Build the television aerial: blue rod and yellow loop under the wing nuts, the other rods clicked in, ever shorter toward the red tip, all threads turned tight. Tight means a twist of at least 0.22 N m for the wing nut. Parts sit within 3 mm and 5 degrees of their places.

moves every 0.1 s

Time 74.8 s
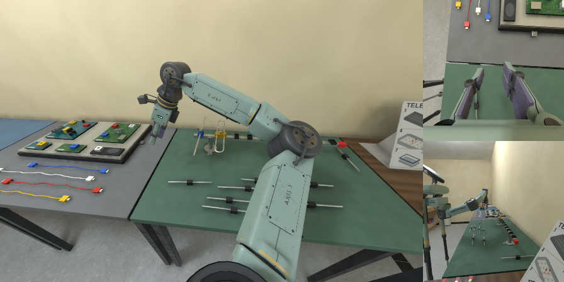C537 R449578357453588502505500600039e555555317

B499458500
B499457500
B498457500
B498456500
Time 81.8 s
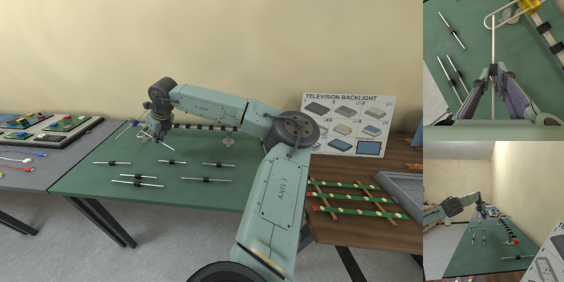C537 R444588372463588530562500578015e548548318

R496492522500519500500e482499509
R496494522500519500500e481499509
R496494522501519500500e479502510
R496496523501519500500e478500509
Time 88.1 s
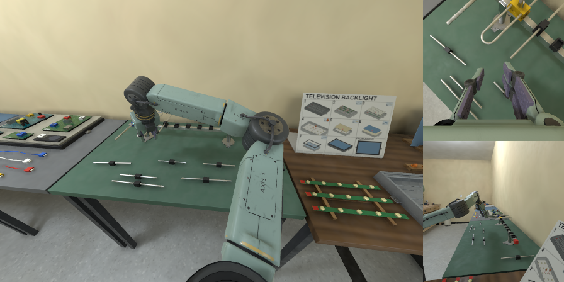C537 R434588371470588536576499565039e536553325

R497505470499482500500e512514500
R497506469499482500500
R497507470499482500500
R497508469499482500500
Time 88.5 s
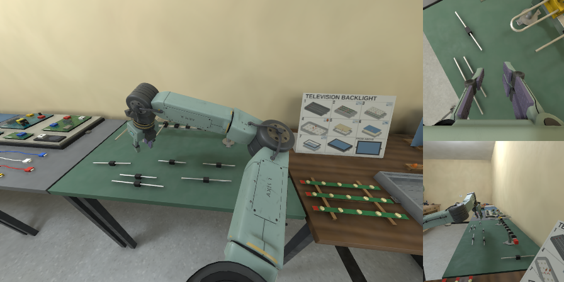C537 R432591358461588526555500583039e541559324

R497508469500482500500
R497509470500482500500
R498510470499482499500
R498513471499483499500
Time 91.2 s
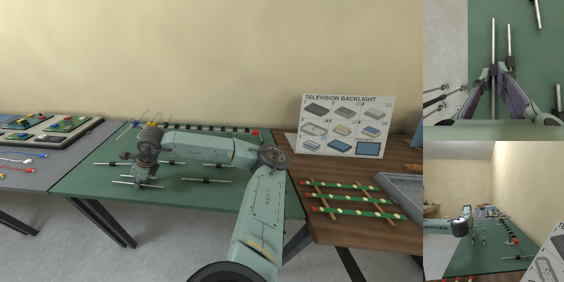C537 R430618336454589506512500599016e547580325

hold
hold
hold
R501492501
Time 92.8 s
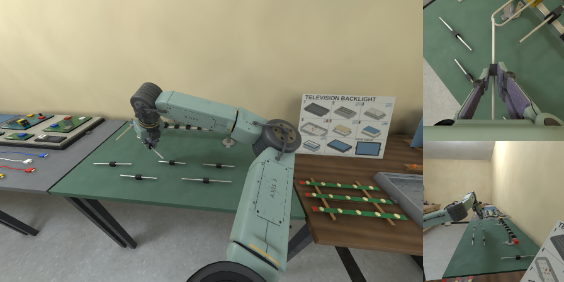C537 R438590363467589532570500571015e544556323

R510488531500519499500
R510489531501519499500e487489502
R510490532501519500500
R511492533501519500500
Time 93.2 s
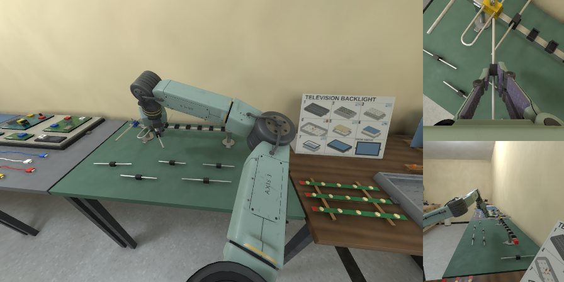C537 R443585378480589541589500545015e539551323

R511492533500519500500
R511494532500519500500
R511495533501520500500
R511499533501519500500
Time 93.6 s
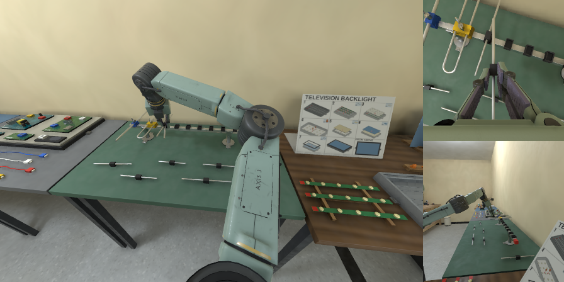C537 R448582393492589545599500517015e531548324

R511503534501519500500
R509511529501516500500
R507520521501511499500
R505520512500506499500
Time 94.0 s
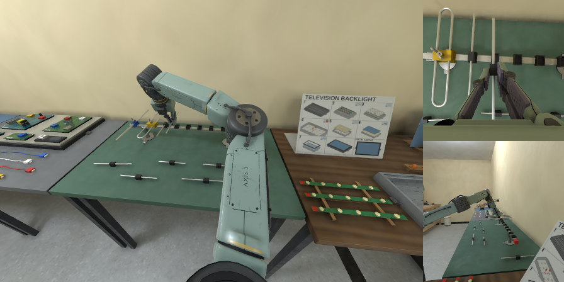C537 R452587405503589546600500493015e523549327

R501510504500502500500
R500502500
hold
hold
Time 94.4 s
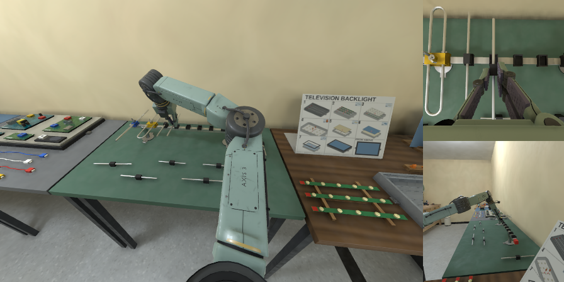C537 R453589406504589546600500491015e523550327

hold
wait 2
R500502507
R501505514500501500500
R502508517
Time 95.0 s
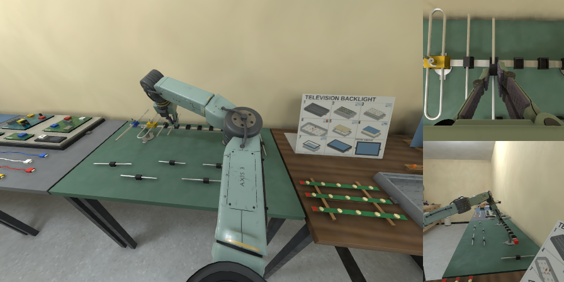C537 R453590409504589545600500491015e521551328

R502508514
R501507508
R500506503
R500505500
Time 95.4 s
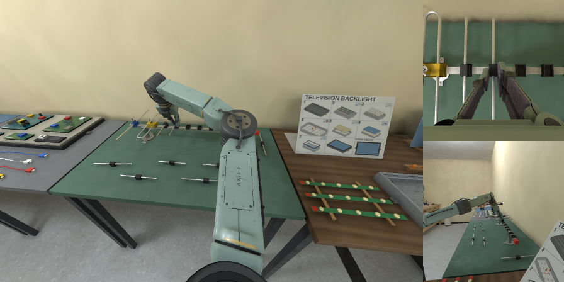C537 R453593413505589545600500490015e520554329

R500505500
R500507501
R500511501
R500515502499500500500
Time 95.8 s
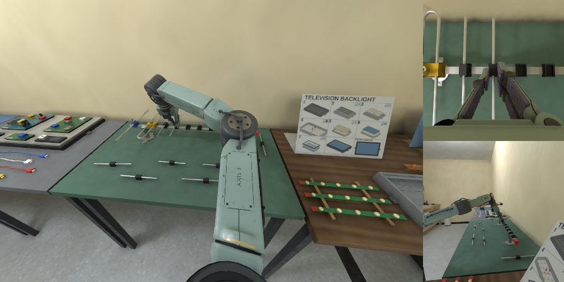C537 R453595414505589546600500490015e520554330

R500516503498500500500
R500516503
R500517503
hold
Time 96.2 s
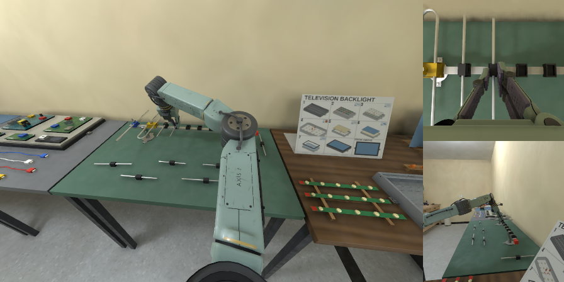C537 R453595414505588546600500490015e520555330

R500516503
R500511502498500500500
R499506501499500500500
R499501500
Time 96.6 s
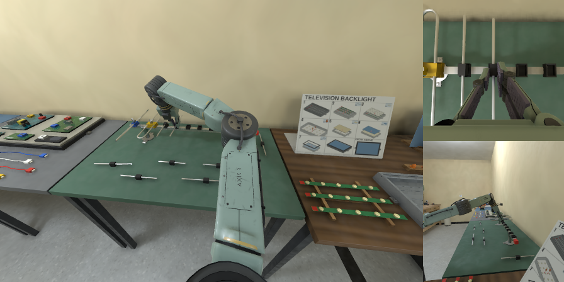C537 R453595413505588546600500490015e520554329

R499498500
R499497499500500500500
hold
hold
R499497499500500500510
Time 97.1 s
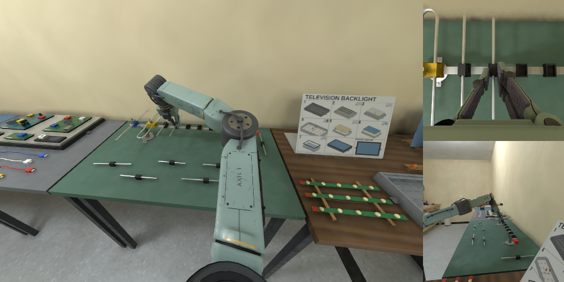C537 R453595413505589546600500490015e520554329

hold
hold
hold
R502499500500500500513
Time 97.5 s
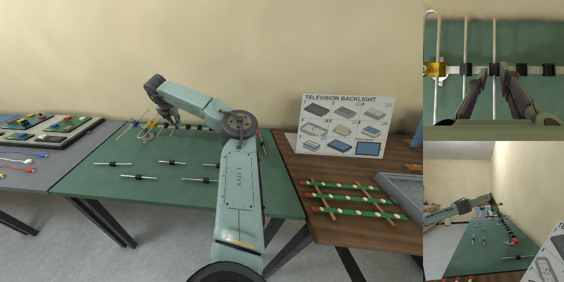C537 R453594413505589546600500490025e520554329

R504489496500499500500
R507480489500496500500
R513482480500490500500
R518490474500485500500
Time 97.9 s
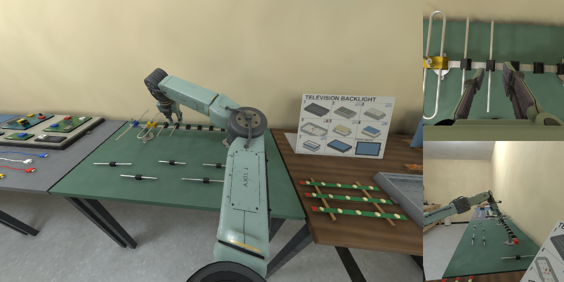C537 R456588408501589546600500497038e527551327

R519495472500482500500
R519498471499481500500
R518500472499481500500
R519501471499481500500
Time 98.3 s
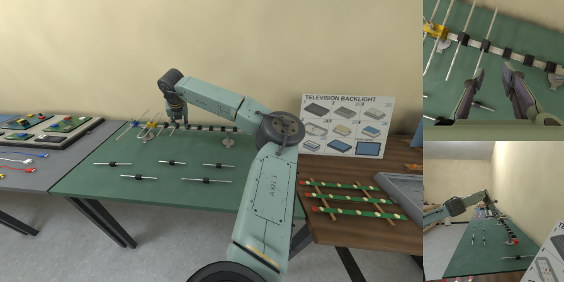C537 R464586397491588546598500521038e546551320

R519501471499481501500e537515484
R518502472499481500500
R519504472499481500500
R518504472499482500500
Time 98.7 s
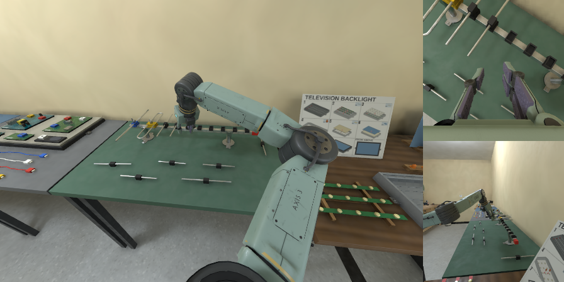C537 R473587384477588541586500551038e561557312

R519504471499482500500
R519505471499481500500
R518506472499481500500
R518506472499481500500
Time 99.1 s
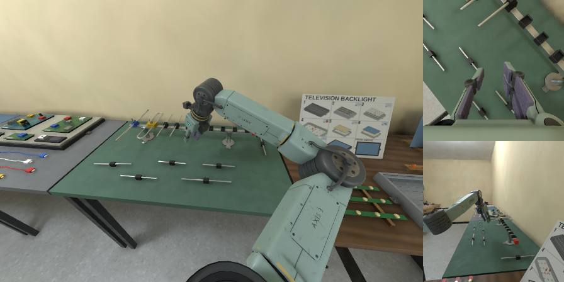C537 R480589373468588534572500570038e572565304

R518506472500481500500
R519508472500481500500
R519509472499482500500
R518509472499482500500
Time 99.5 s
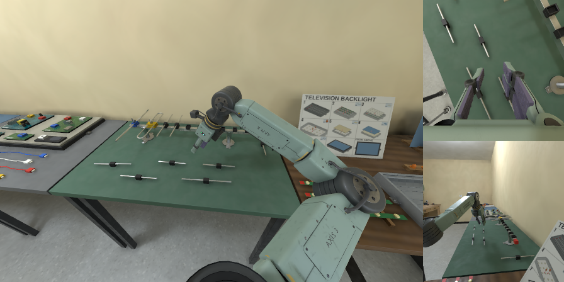C537 R488592360460588524550499587038e581574295

R518511472499481500500
R518512473499481500500
R517515474499481500500
R516519475499482500500
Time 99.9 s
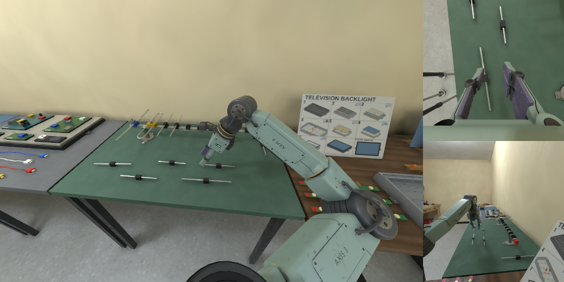C537 R497597347454588510520499598038e586584287

R512524481499487500500
R508526488499493500500
R503518495499497499500e501515495
R501506499500499499500
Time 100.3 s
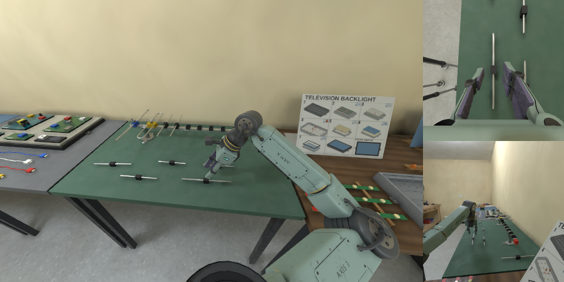C537 R501607341453588503507500600038e588593282

R500500500
hold
R500500500
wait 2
R498513500500500500489
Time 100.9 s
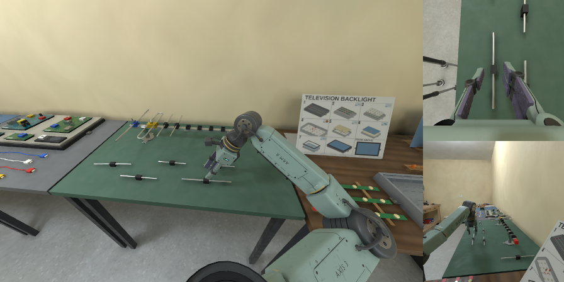C537 R501607341454589503507500600038e587593283

R497526500
R498528500
R499522500
R500512500
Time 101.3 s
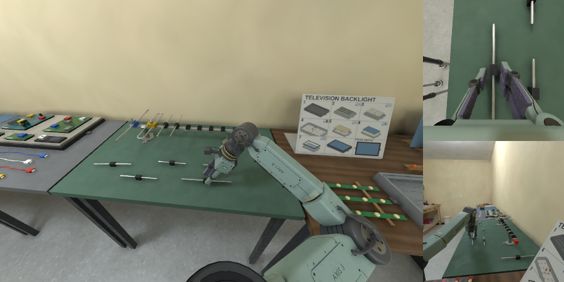C537 R500618341453588503507500600027e587599281

hold
hold
hold
R500500500500500500473
hold
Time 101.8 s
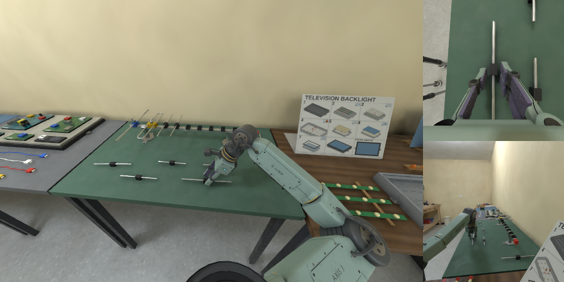C537 R500619341454589503507500600027e587600280

hold
hold
hold
hold
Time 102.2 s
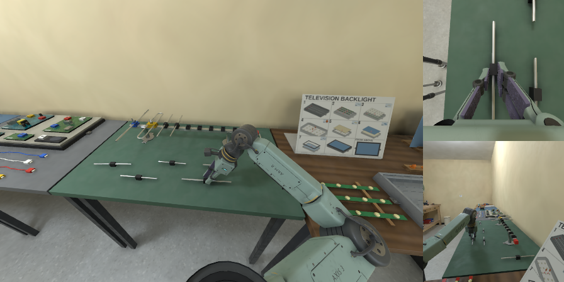C537 R500619341454588503507500600016e587600280

hold
hold
R499492500500501500500
R499479502500502500500
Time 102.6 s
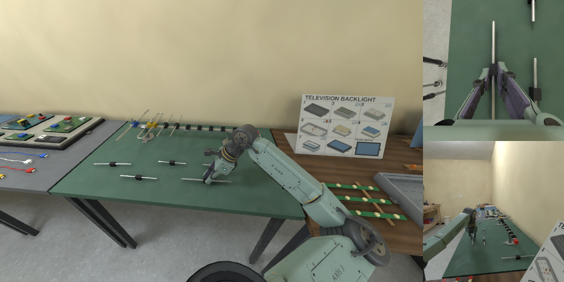C537 R500618341454588503507500600015e587599281

R497471506500507500500
R494471513500513500500
R491476517500516500500
R490480520500518500500
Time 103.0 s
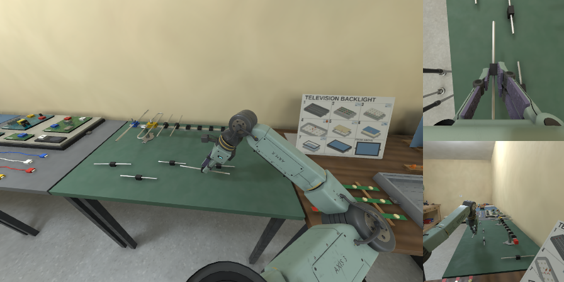C537 R497605346455589511524500597015e587589285

R489482522500518501500
R489484523500518501500
R489486524501518500500
R488487524501519500500
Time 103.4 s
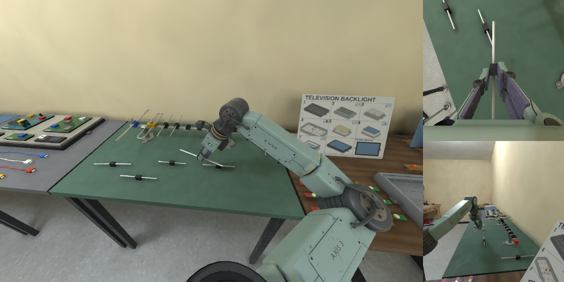C537 R492598356460589523550500587015e583579292

R488487525500518500500
R488488525500518500500
R488489526501518500500
R488490526501518500500
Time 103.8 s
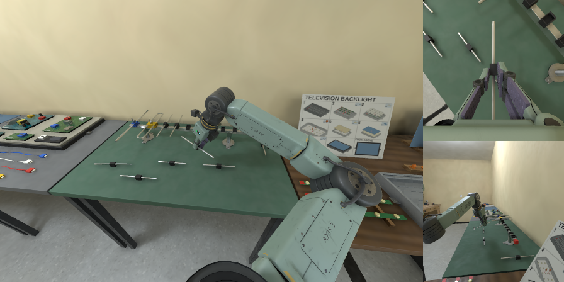C537 R487593367467589533571500570015e577569299

R488491525501518500500
R488492525501518500500
R487492526501518500500e478484518
R488493526500518500500
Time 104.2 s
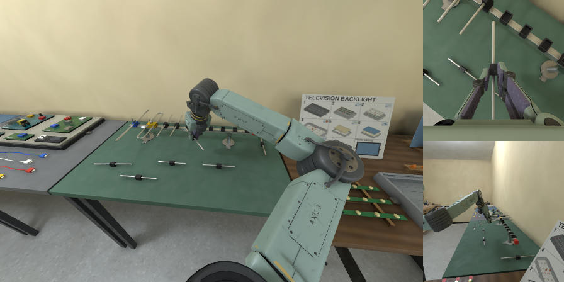C537 R482589378478589541588500548015e568561307

R488493526500518500500
R488494526501518500500
R487495526501519500500
R487496526501518500500
